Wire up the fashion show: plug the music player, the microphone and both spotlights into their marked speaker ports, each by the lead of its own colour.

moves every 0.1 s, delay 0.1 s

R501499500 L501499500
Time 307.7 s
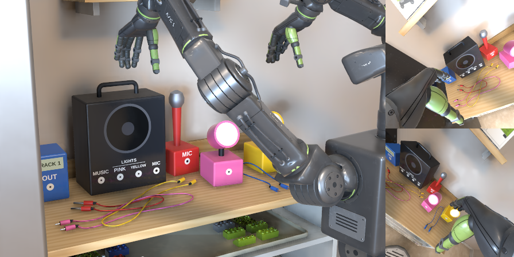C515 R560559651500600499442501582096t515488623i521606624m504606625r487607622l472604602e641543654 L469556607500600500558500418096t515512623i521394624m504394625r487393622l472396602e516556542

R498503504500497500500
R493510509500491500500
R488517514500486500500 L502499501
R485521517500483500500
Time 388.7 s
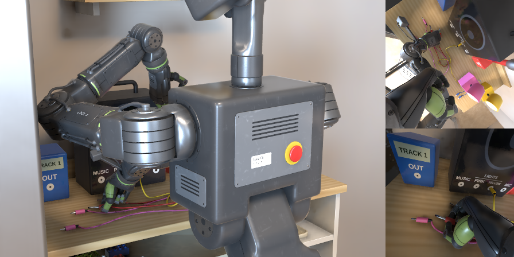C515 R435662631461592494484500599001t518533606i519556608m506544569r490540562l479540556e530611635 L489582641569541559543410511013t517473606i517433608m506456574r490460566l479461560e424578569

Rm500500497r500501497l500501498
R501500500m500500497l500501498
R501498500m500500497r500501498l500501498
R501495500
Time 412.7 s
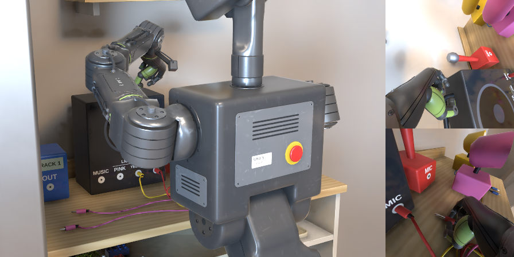C515 R492662668477593529579500561001t518535606i518557608m507546562r490543556l478542550e555600650 L459584687448580529447496415016t517475607i517431608m506456574r490460566l479461559e449556583

Rt501511495i503488493
Rt500504499i501496498
Rt500499500i500501500
Rt500497500i500503500
Rt500495500i499504500
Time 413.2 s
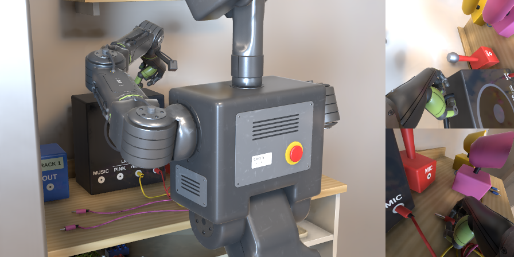C515 R492662667477593529579500561004t518533606i518559608m507546562r490543556l478542550e555600650 L459584687448580529447496415016t517475607i517431608m506456574r490460566l479461559e449556583

Rt500491500i499509499m500499505r500498504l500498503
Rt500494500i499510499m500499506r500499504l501497504
Rt500499500i499508499m500500506r500498507l500499504
Ri499504500m500500506r500500504l501500503
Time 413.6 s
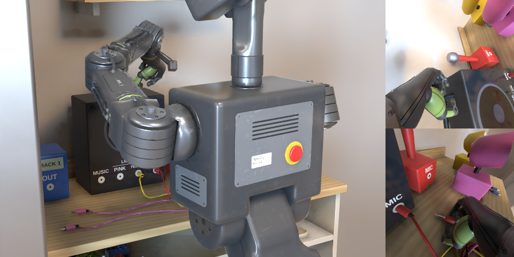C515 R492662667477593529579500561016t518525606i517568607m507544567r490542559l478540554e555600650 L459584687448580529447496415016t517475607i517431608m506456574r490460566l479461559e449556583

Rt499504499i500496499m500499506r500499505l501500505
Rt500511496i502487496m500499501r500500501l501500502
R500495499t501516493i503482492m500500497r500500497l500500498
R500491499t502514494i503486494m500500497r500500497l501500498
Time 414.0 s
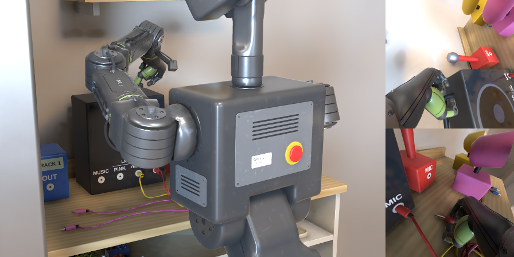C515 R492662667477593529579500561004t518533604i518561604m507544572r490541564l479540558e555600650 L459584687448580529447496415016t517475607i517431608m506456574r490460566l479461559e449556583

R500487498t499492503i498507504m500499503r500500502l500500502
R500485498t499490504i498509505r500500504l500500502
R500481499499498502500t499489503i498510504m499500504r500499503l500500502e505489504
R499476500497495504500t500497501i500503501r500500502l500500501e512485506
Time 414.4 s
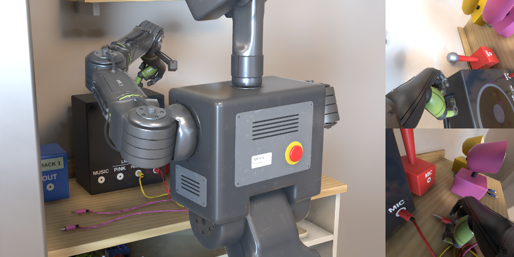C515 R492656667476593529579501562012t517527607i517567608m507543573r490541565l478540558e555598650 L459584687448580529447496415016t517475607i517431608m506456574r490460566l479461559e449556583

R500468501496493507500i500499499m500501501r500500501e520482507
R501461503496491508500t500502499l501500501
R504455506497489507500
R507452508499488505500t500501500i500499500
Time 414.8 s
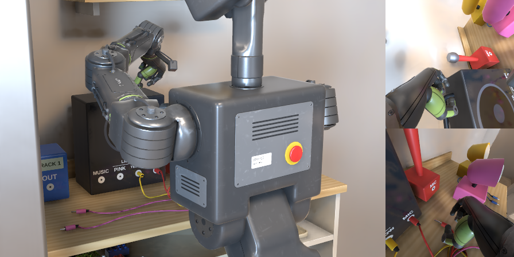C515 R492642669464591520570512570014t517527606i517567608m506544574r490540566l479540559e563591653 L459584687448580529447496415016t517475607i517431608m506456574r490460566l479461559e449556583

R512452511502490502500e526476502
R518454512504492498500e526473501
R524457511505494496500
R529462510505496496500
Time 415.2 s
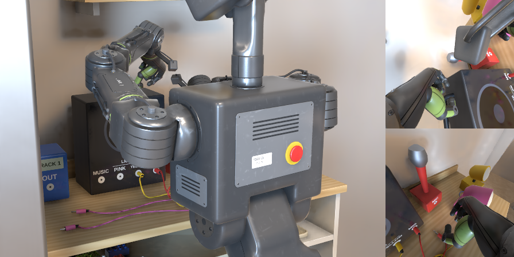C515 R498622674460590517559511580013t517527607i517567608m506544575r490540566l479540559e575580654 L459584687448580529447496415016t517475607i517431608m506456574r490460566l479461559e449556583

R532466508504498498500
R532471505
R528476502
R523480500500501501500
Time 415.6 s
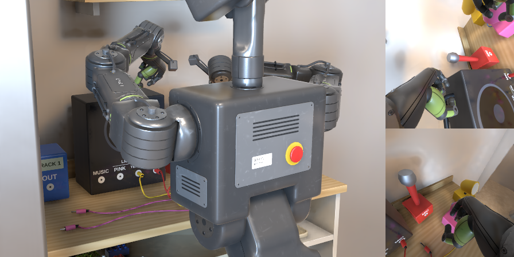C515 R512608678462590520557506582013t517527607i517567608m506544575r490540566l479540559e589574652 L459584687448580529447496415016t517475607i517431608m506456574r490460566l479461559e449556583

R518485499
R513488499500500501500
R507493499
hold
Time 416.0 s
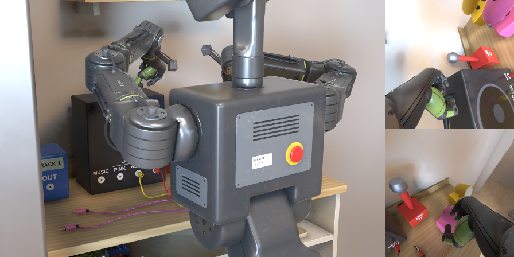C515 R519602679461590520558507581013t517527607i517567608m506544575r490540566l479540559e597572649 L459584687448580529447496415016t517475607i517431608m506456574r490460566l479461559e449556583

hold
hold
B499494500
B499485500
B498474500
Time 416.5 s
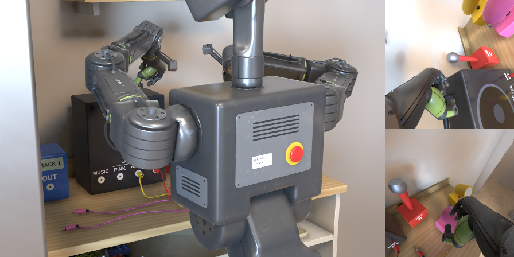C515 R519602679461590520558507582013t517527607i517567608m506544575r490540566l479540559e598572649 L459584688449581529447497415016t517475607i517431608m506456574r490460566l479461559e449556583

B497464500
B495456500
B495451500
B495449500
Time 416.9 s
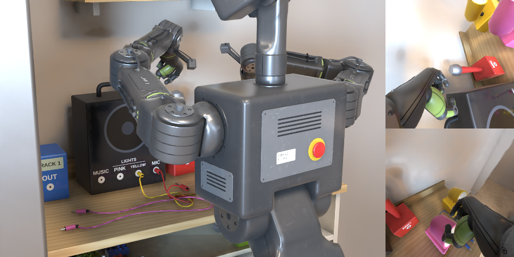C515 R535602688461590520558507581013t517527607i517567608m506544575r490540566l479540559e611572657 L475584696448581529447497415016t517475607i517431608m506456574r490460566l479461559e462556590

B495449500
B495450499
B496454500
B496460500
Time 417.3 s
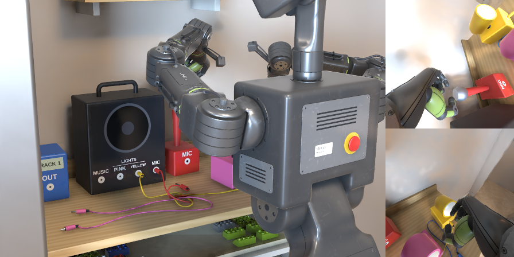C515 R554602699461590520558507581013t517527607i517567608m506544575r490540566l479540559e631572668 L494584708448580529447496416016t517475607i517431608m506456574r490460566l479461559e482556601

B497469500
B498478500
B499489500
hold
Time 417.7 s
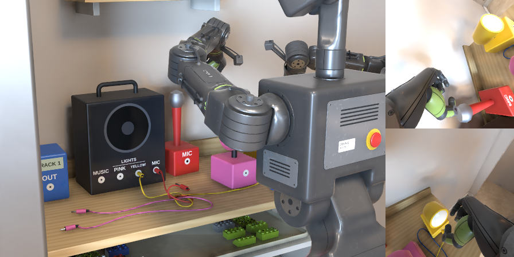C515 R566602705460590520558507581013t517527607i517567608m506544575r490540566l479540559e642572675 L506584714448580529447496415016t517475607i517431608m506456574r490460566l479461559e493556608

hold
hold
hold
hold
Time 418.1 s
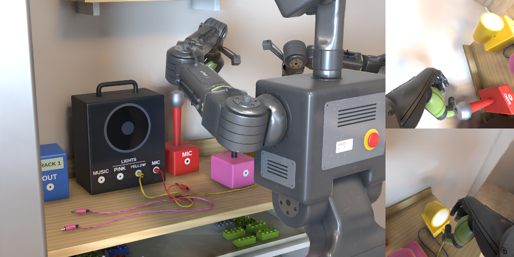C515 R564602704461590520557507582013t517527607i517567608m506544575r490540566l479540559e643572676 L504584713449581529447497415016t517475607i517431608m506456574r490460566l479461559e494556609

hold
hold
hold
hold
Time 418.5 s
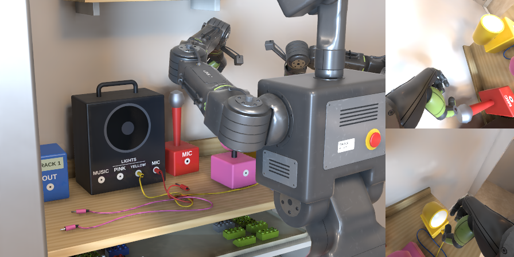C515 R565602705461590520558507581013t517527607i517567608m506544575r490540566l479540559e644572675 L505584714448580529447496416016t517475607i517431608m506456574r490460566l479461559e495556609

L500499496500499500500t500499500i500501500
L503503489499496499500t500497499i500503499m500500499
L504507481499491497500t501492497i501508497m500500497r500499498l500499499
L503510475499487495500t501497499i501503499m500500499r500500499l500499500
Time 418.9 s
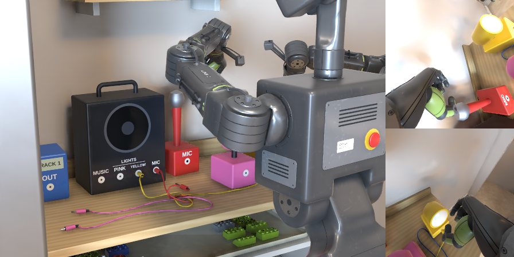C515 R565602705461590520558507581013t517527607i517567608m506544575r490540566l479540559e644572675 L506585711448581526450496413013t517473606i517433607m507456574r490460566l479461559e493556608

L502511472499484495500t501493498i501507498m500500498r500500498l500499498
L501510473499482495500t500503502i499496502m500500502r500500501l500500501
L500508476500482494500t500504501i499496502
L499506480501482494500
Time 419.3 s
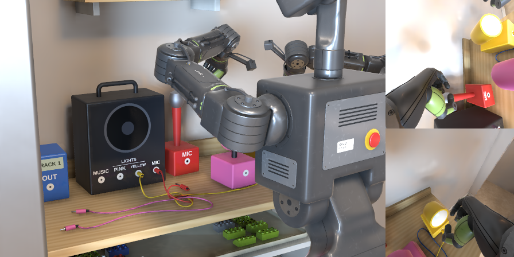C515 R565602705461590520558507581013t517527607i517567608m506544575r490540566l479540559e644572675 L507590700450585513473498404008t518469606i518436607m507457573r490460565l479460559e487555605

L498505482502482494500e497496497
L497505483503483494500
L496505484504483495500
L496505486504483495500
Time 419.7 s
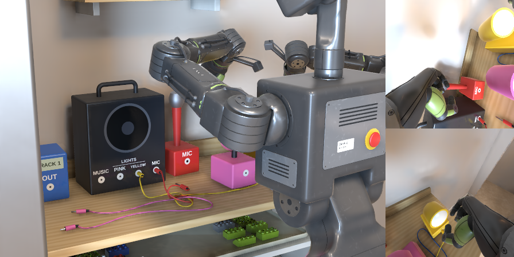C515 R565602705461590520558507581013t517527607i517567608m506544575r490540566l479540559e644572675 L506593692455589504498504400013t518473606i517434608m507456574r490460566l479461559e484553603

L495505487504483494500
L495505488504483494500
L495504489505483495500
L495505489505483495500
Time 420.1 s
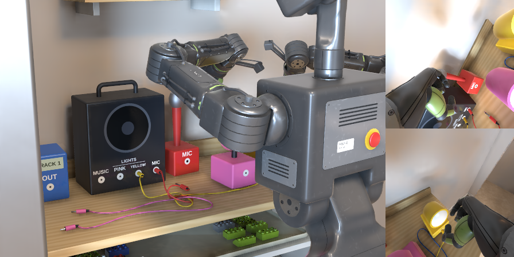C515 R565602705461590520558507581013t517527607i517567608m506544575r490540566l479540559e644572675 L505596687462593499525509404013t518473606i517434608m507456574r490460566l479461559e483554602

L494506490506483494500e499502500
L494506490506484494500
L494506490506484495500
L494507491506483495500
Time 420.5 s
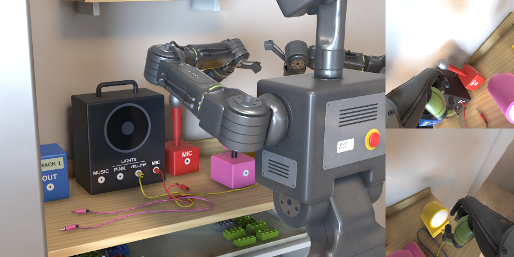C515 R565602705461590520558507581013t517527607i517567608m506544575r490540566l479540559e644572675 L503599683471596499549514414013t518473606i517434608m507456574r490460566l479461559e481555601

L494508491506483494500
L494508491507484494500
L494509491507484495500
L495511492506484495500
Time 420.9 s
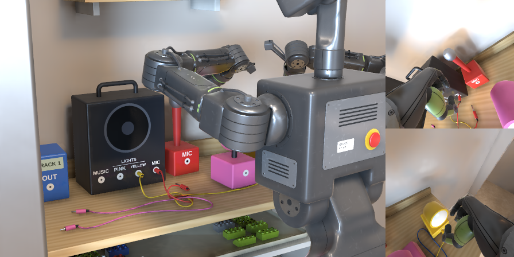C515 R565602705461590520558507581013t517527607i517567608m506544575r490540566l479540559e644572675 L500603680479598502570517431013t518473606i517434608m507456574r490460566l479461559e480558601

L495511492506484494500e499508501
L495513491507484494500
L494514491507484494500
L494515492507484494500
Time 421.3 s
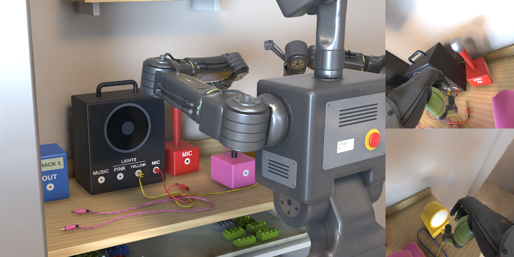C515 R565602705461590520558507581013t517527607i517567608m506544575r490540566l479540559e644572675 L499609677486599508586516452013t518473606i517434608m507456574r490460566l479461559e479562601

L494516492507484494500
L495518491507484495500
L496519491507484495500
L496521491507484494500e499517501
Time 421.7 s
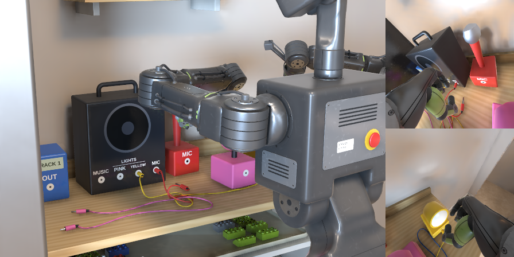C515 R565602705461590520558507581013t517527607i517567608m506544575r490540566l479540559e644572675 L496617675491598516596512476013t518473606i517434608m507456574r490460566l479461559e477569601

L496522492507484494500e500515500
L495524492507484495500
L495527491506484495500
L496526491507483496500
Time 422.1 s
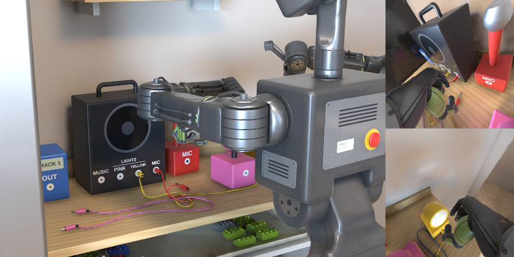C515 R565602705461590520558507581013t517527607i517567608m506544575r490540566l479540559e644572675 L495628672494597524600506501013t518473606i517434608m507456574r490460566l479461559e476577601

L496529491507483497500
L497532492506483497500
L497534493506483498500
L498533494505485500500e510522502
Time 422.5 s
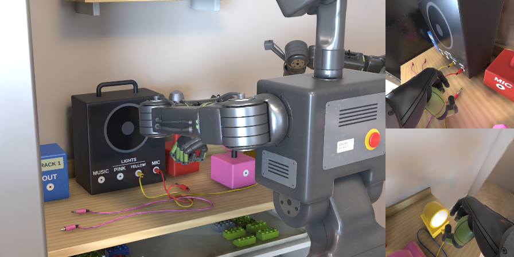C515 R565602705461590520558507581013t517527607i517567608m506544575r490540566l479540559e644572675 L493641669492595532596499527013t518473606i517434608m507456574r490460566l479461559e477588600

L499530495504487501500e512518504
L500524497503490502500e512515504
L501517498502493502500e511513503
L500508498501496502500e507506502
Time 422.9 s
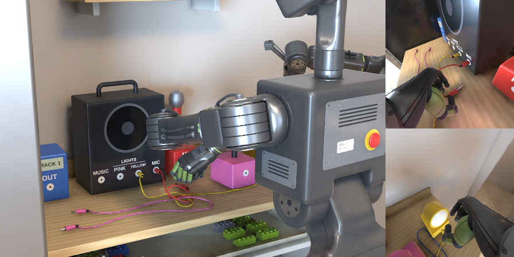C515 R565602705461590520558507581013t517527607i517567608m506544575r490540566l479540559e644572675 L493653668485593534590499543013t518473606i517434608m507456574r490460566l479461559e481596601

hold
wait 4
L500499499
hold
hold
